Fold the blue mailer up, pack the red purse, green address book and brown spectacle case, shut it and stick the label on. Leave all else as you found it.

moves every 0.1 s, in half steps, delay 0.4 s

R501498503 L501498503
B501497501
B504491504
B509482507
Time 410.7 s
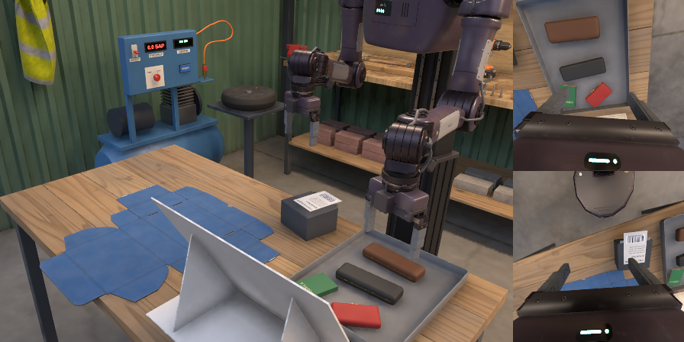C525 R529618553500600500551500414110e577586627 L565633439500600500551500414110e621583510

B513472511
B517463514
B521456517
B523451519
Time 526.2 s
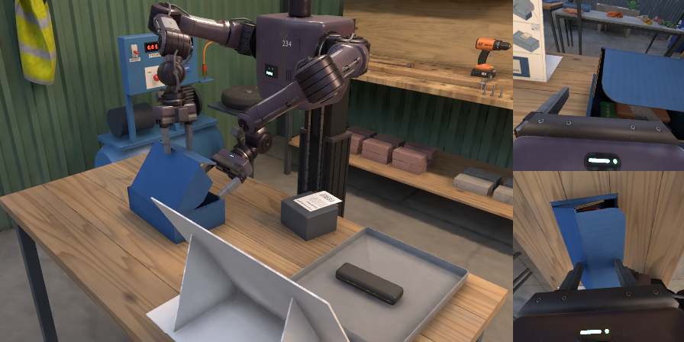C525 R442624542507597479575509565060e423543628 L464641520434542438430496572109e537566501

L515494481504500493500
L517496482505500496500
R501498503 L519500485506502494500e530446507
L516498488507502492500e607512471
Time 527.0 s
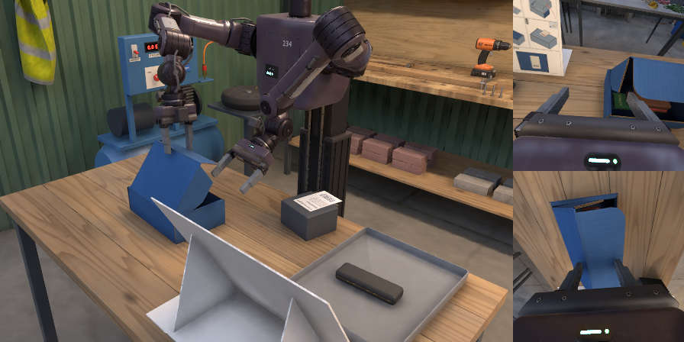C525 R442624542507597479575509565060e423543628 L478636514437554445432496573109e546537502

L474502429533508477500e572538502
L460508419542506473500e517528498
L446512428544506474500e455512491
L430520444541506474500e412496491
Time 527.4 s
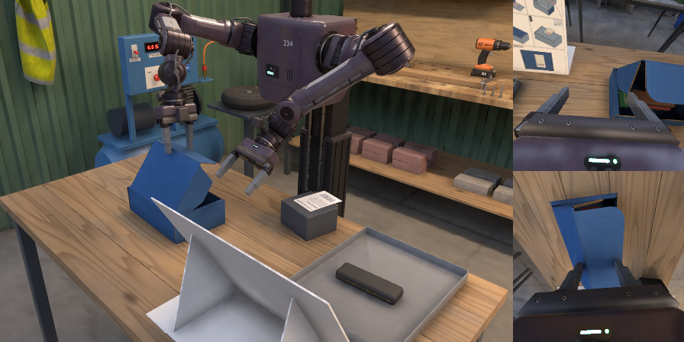C525 R443624542506598479575509565060e423543629 L481634509438559449433494574109e571545497

L424526456537506474500e384492496
L418536471529508475500
L417544485521508477500
L421544494518506480500
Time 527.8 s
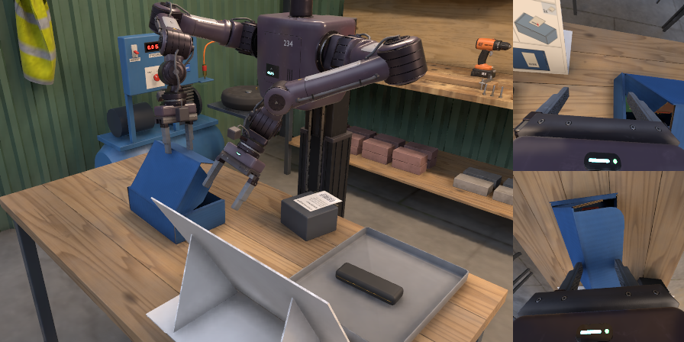C525 R443624542506598479575509565060e423543628 L472636492449581472435485575109e576551496

L428540498514506483500
L430536512512506486500
L427532538508504489500
L430526562504502493500
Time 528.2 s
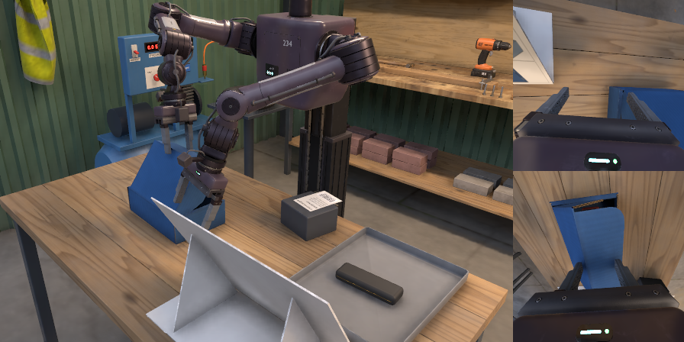C525 R443624542506598479575509565060e423543629 L454645485465594495436480574109e548551498

L437520579
L444516588
L447516590
R504510505496500507500 L464514579500500500500
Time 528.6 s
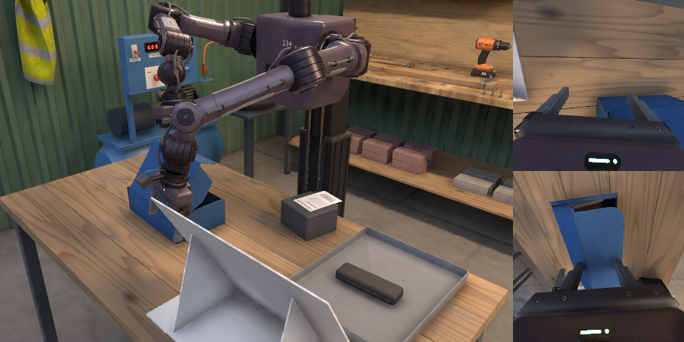C525 R443624542506598479575509565060e423543629 L438654488477597506437480575109e521559509

R508524511490498515500 L495508561
R509536512484498521500 L512502536
R509538509481500522500 L511498513
R506540506482500520500
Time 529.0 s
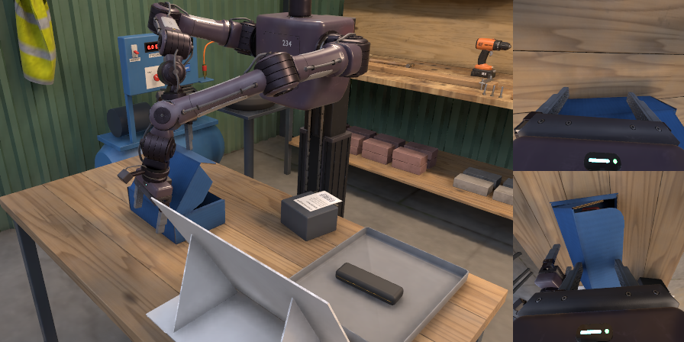C525 R442624542506597479575509565060e423543629 L424658507478597507437480575109e509564521

R504540505483498518500
R503530504488498514500
R502514501494500506500
R500504500
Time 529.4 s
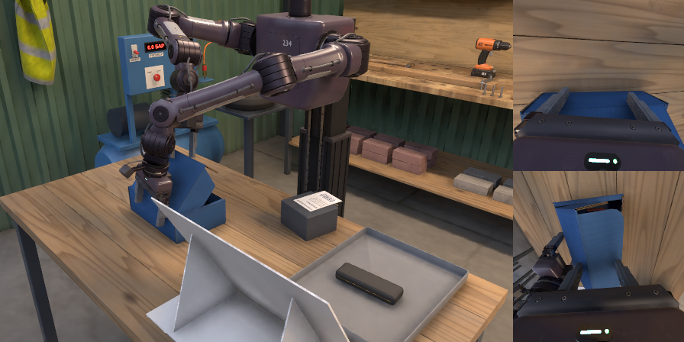C525 R444631544494595468572526564060e421545632 L423659515478597507437480575109e509564521

hold
hold
R493506496507500492500e504500488
R486514492513500484500e505504482
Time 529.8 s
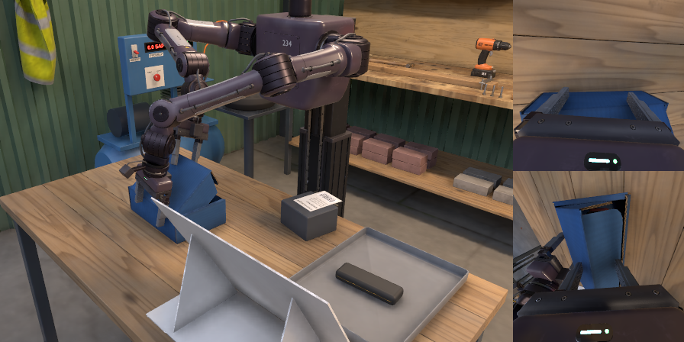C525 R445637545485591461569538561060e420549633 L423659515478597507437480575109e509564521

R489522494510500490500
R499528502503500499500
R505530507493500508500
R510530510488500514500
R511528513484500517500
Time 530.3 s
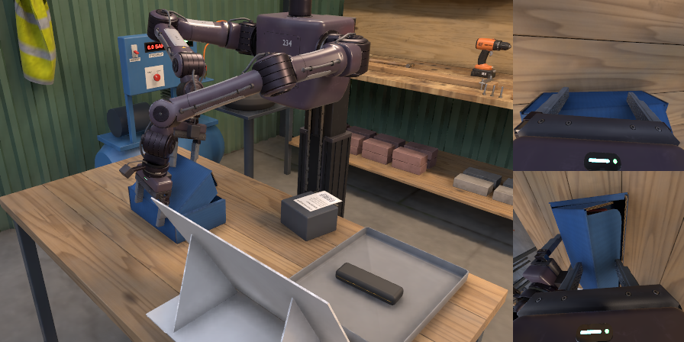C525 R443638544491593465571530563061e421549632 L423659515478597507437480575109e509564521

R511524513483500518500
R509514509
R504504505498500504500
R504502502
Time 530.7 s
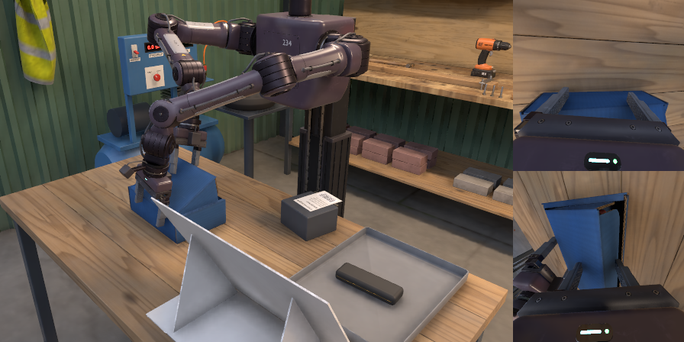C525 R444644545487591462570536562062e420552632 L423659515478597507437480575109e509564521

hold
R504502502502500496505 L504498502500500500460
R508504507513500484500
R513508514524500472500e503494495
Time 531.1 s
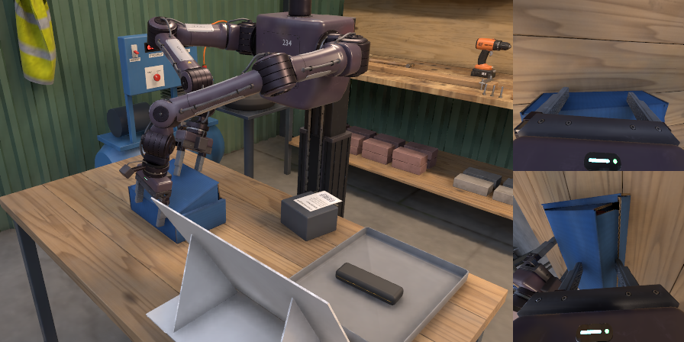C525 R445647546479587455566546559061e420554632 L423659515478597507437480575110e509564521

R513512514529498468500
R511516513528500470500
R508518507522500476500
R506522506516500483500
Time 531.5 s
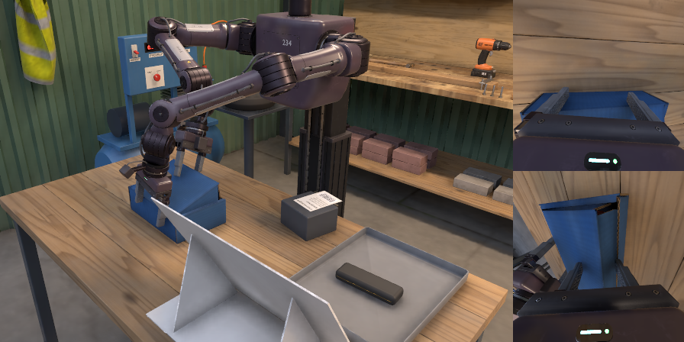C525 R446647546483589458568541560061e420554633 L423659516478597507437480575109e509564521

R504520505509500491500
R503516504505500496500 L502492501
R504510502 L498458492499498502500
R503500504 L499424481501494503500
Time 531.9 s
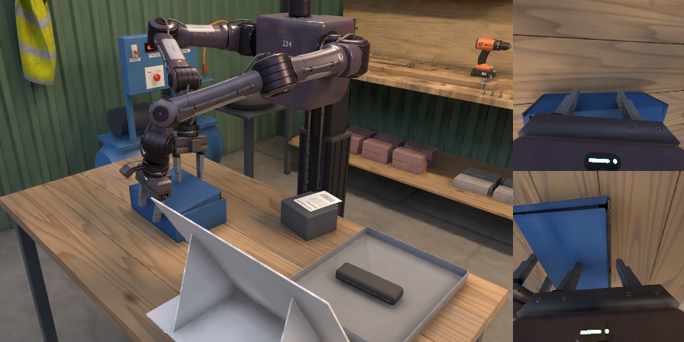C525 R448650549504597476574514566066e421555630 L423659515478597507437480575070e509564520

R503470504 L529424472503486506500e543454458
R496442503502498501500 L564438471506482510500
R479430509503486504500 L583444468507480513500
R459438521503474506500 L585448469507478513500
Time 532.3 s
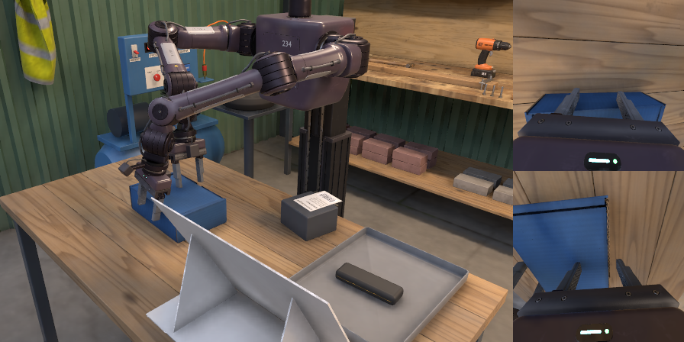C525 R448653549508598480574508566066e421557628 L423656515478597507437480575069e509562520

R435452531504464509500 L585452473508476511500
R417466539505456512500 L583454477508476511500
R411470543507452513500e504460522 L587462481507476513500
R415470540506452515500 L593470489509476514500
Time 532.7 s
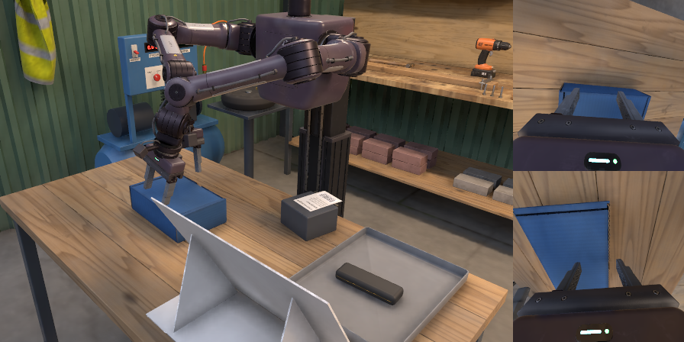C525 R445644550508598482571508570066e421551631 L433641508470595507429473565069e527553506

R415470540506452515500 L597478498509476514500
R415470540506452515500 L601486502509474514500
R414470542506452515500 L599490506509474514500e620516517
R412470541506450515500 L598490508509474514500
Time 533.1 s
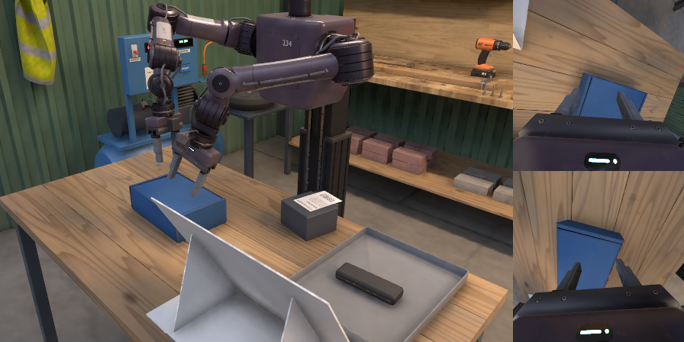C525 R429635558505599487545509589066e421543638 L452631502460591505422463550069e554552496

R412470541507450513500 L597490509509474514500
R412470541507452513500 L598494508509472514500
R413470539506452515500 L599498506509472514500
R419472536504456514500e501494510 L599502506508472515500
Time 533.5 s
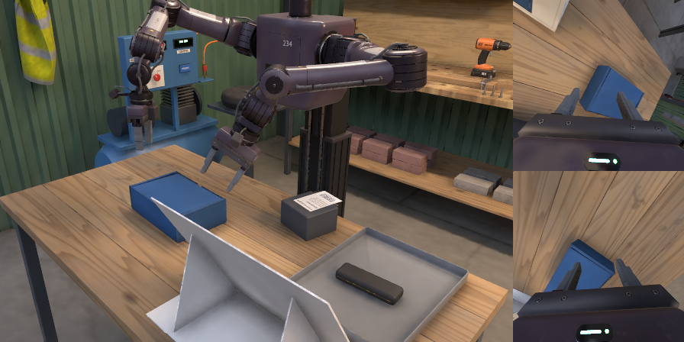C525 R410629566498600492509508599066e421536643 L474628502449586502418451531069e583555497

R451482524502472508500e498502504 L597518505508472515500
L592534502509472514500e587526613
R501500503 L585548498509472514500
L574552497508474515500
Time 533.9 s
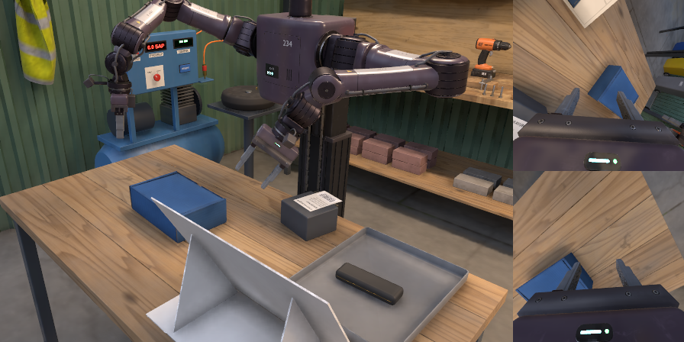C525 R390622575490599494471503596066e423532646 L496626503440580495420441510069e612562511

L546534500504484509500
L515512501501494503500
hold
hold
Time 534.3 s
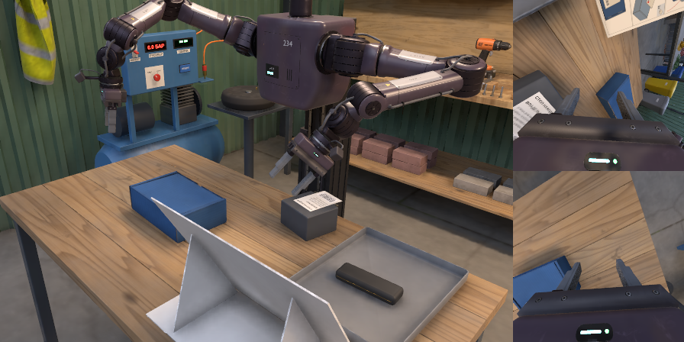C525 R383620578488599494459500591066e423532648 L516633503433573486428432490069e632567537

hold
hold
R503496504
hold
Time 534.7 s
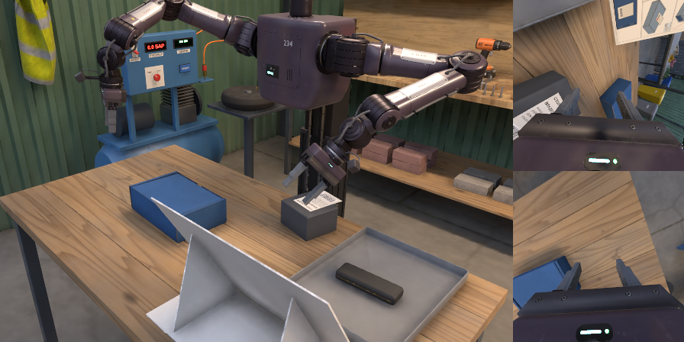C525 R383620577488599494460500592066e423532647 L522638503431570482432429483069e636567544

R501498503
L502498501
hold
hold
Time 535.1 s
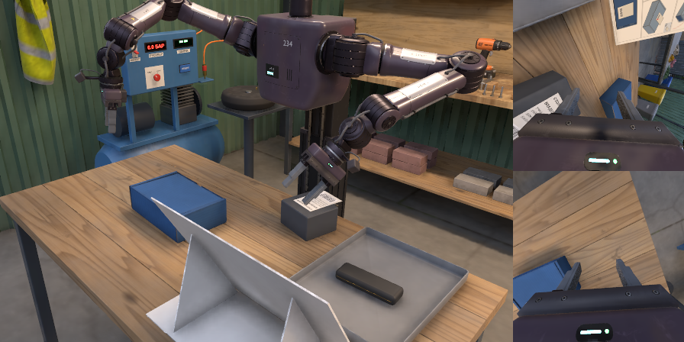C525 R384620578487599494460500592066e423532648 L522638503431571482432429483069e636567544

B498498505
B492491517
B483482534
B476474549
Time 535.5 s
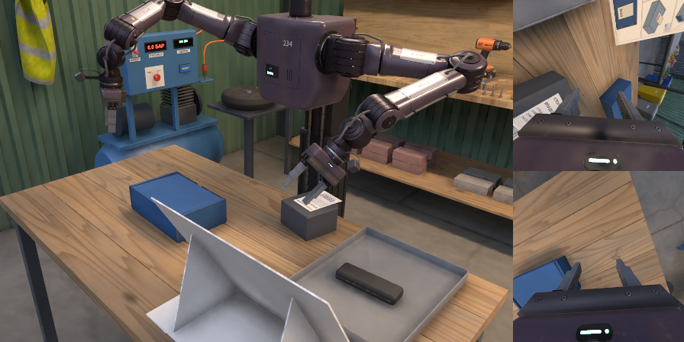C525 R384620578487599494460500592066e423532648 L522638503431571482431429483069e636567545

B471469559
B470467562
B472468560
B476473551
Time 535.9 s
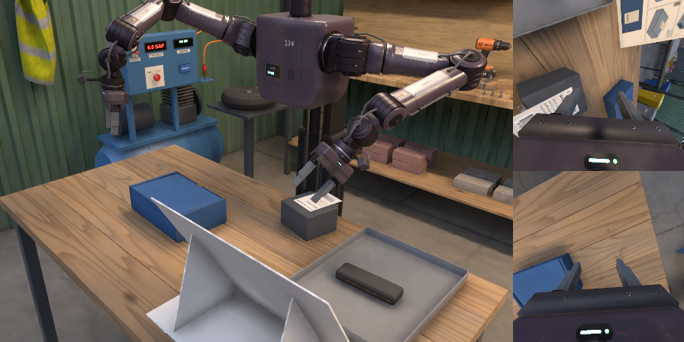C525 R387620572488599494453500588066e422532647 L531638508433571478433429478069e640567555

B482480538
B491490520
hold
hold
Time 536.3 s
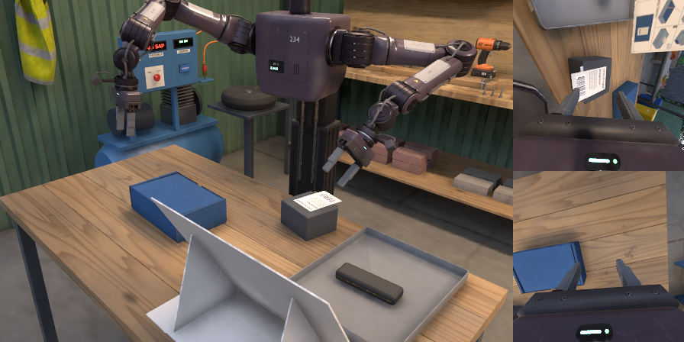C525 R399619566489599491438500578066e419532643 L552637529438570465438429466069e651567593

hold
hold
hold
hold
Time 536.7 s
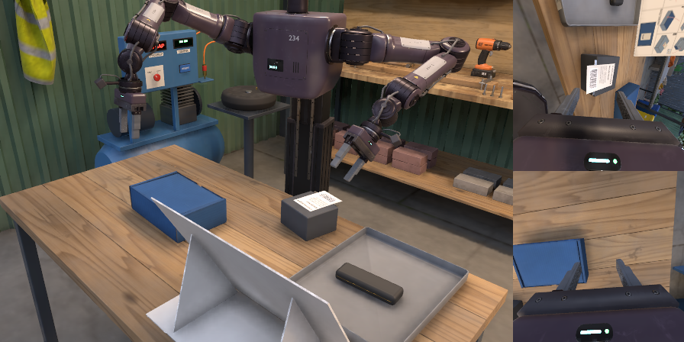C525 R402620563490599491434500575066e418532641 L556638534440571462440429463069e653567608

hold
hold
hold
hold
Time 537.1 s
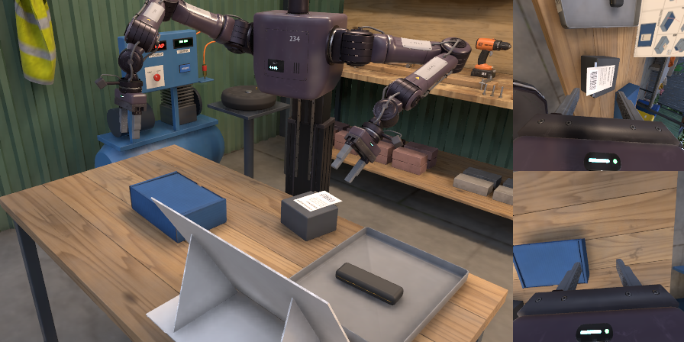C525 R403619563490599491434500575066e418532641 L557638534440571462440429463069e653567608

L488512496
L476528489
L473534483
L473530483
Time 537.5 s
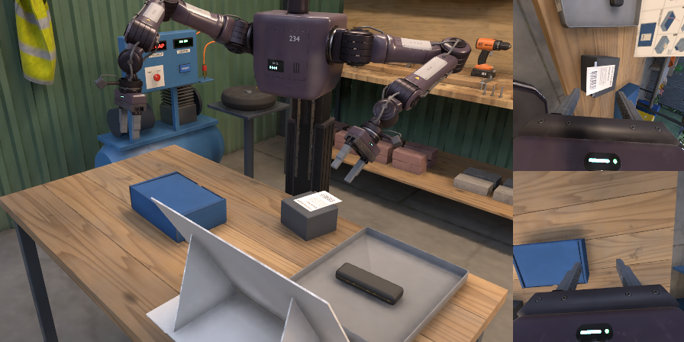C525 R402620563490599491434500575066e418532641 L557638534440571462440429463069e653567608

L477526488500500500500e489486437
L480522491e485484440
L481520492e485486444
L483518493
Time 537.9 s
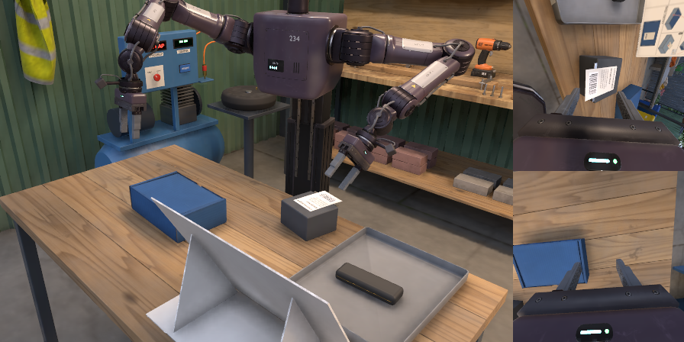C525 R402620563490599491434500575066e418532641 L552644531440571462440429463069e652567599

L488510496
hold
L501498503
hold
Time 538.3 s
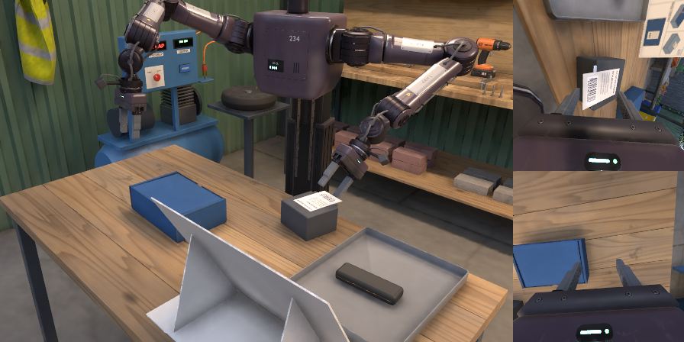C525 R402620563490599491434500575066e418532642 L547649528440571463440429463069e649564587

L501498503500500500460
L499498502500500500460
L499498502500500500460
hold
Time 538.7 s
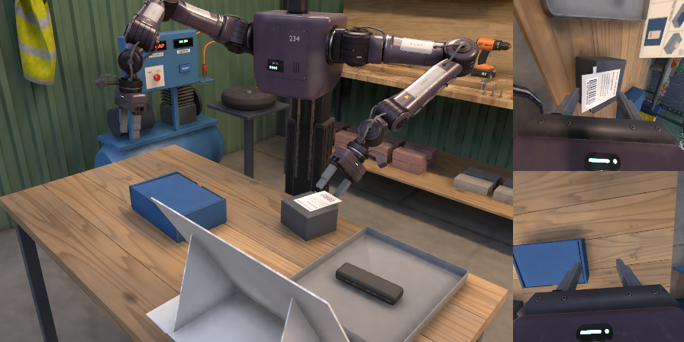C525 R402620563490599491434500575066e418532642 L546650527440571463440429463069e648564584

L501498503500500500460
L499498502500500500460
L499498502500500500468
hold
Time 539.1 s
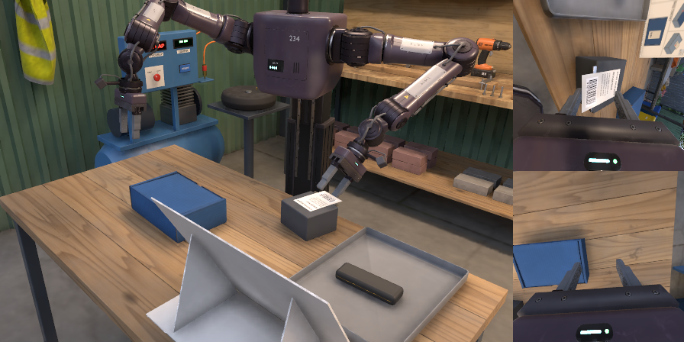C525 R402620563490599491434500575066e418532642 L546650527440571463440429463053e648564584

L501498503
hold
hold
hold
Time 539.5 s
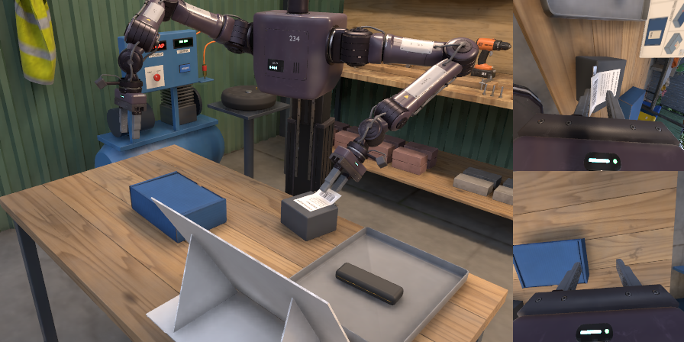C525 R402620563490599491434500575066e418532642 L546650527440571463440429463020e648564584

L499496502
L496482500
L490468497
L485458494
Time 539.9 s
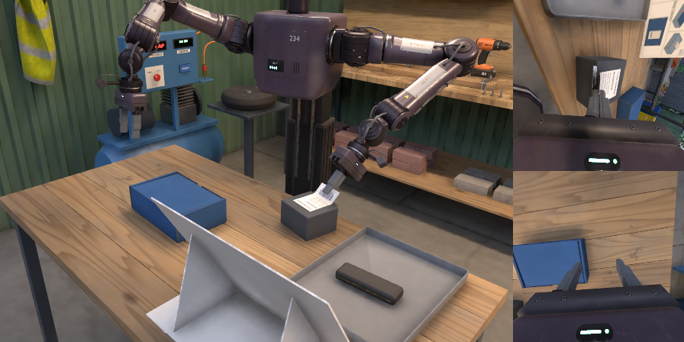C525 R403620563490599491434500575066e418532642 L547650527440571463440429462000e648564584

L482454490
L479448489
L477444488
L477434492
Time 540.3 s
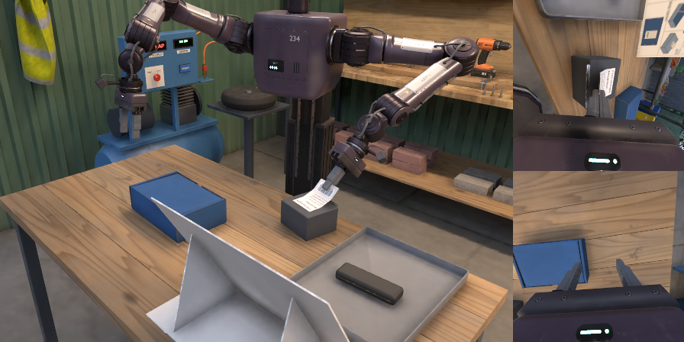C525 R403620563490599491434500575066e418532641 L545646527440571463440429462000e648564585

L472430501
L445450509500498500500
L415478515500496500500
L400494517500496500500
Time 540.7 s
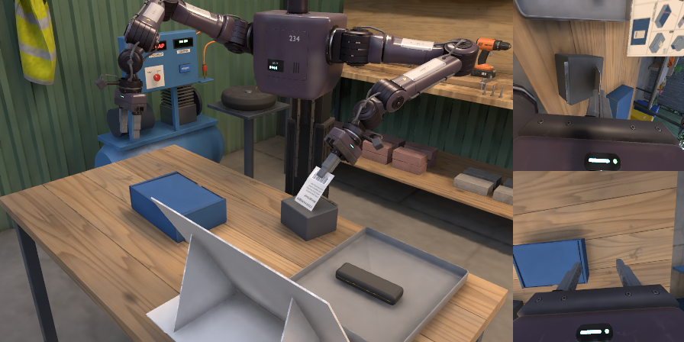C525 R402620563490599491434500575066e418532642 L541634524440571463440429462000e648564583

L397498517500496500500
L396498519498494499500e399480396
Re500502496 L398498520e386476404
L400500521500496500500e378482418
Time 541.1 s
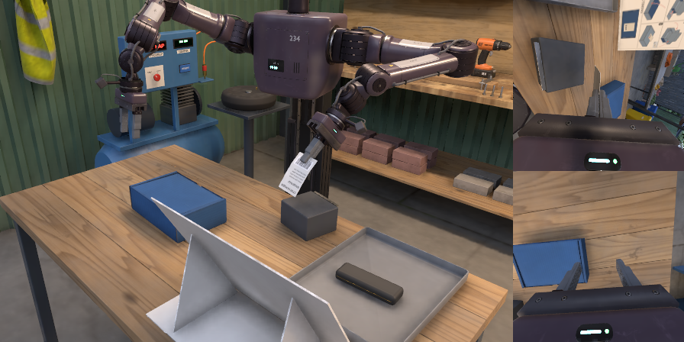C525 R403619563490599491434500575066e418532642 L526625526441571462441429461000e642563572

L402498518500494500500e374488434
L398494520e370486446
L398498520500496500500e369492461
L399498518500496500500e371496474
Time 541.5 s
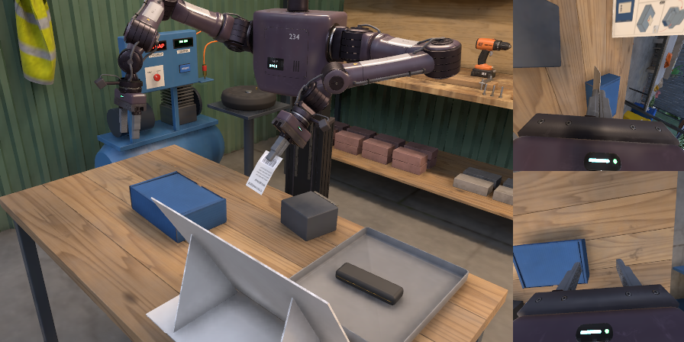C525 R402620563490599491434500575066e418531641 L504626529442571459442430460000e621559550

L399498518499496502500e378500486
L401498519499496502500e381500497
L401498519500494500500
L401498519
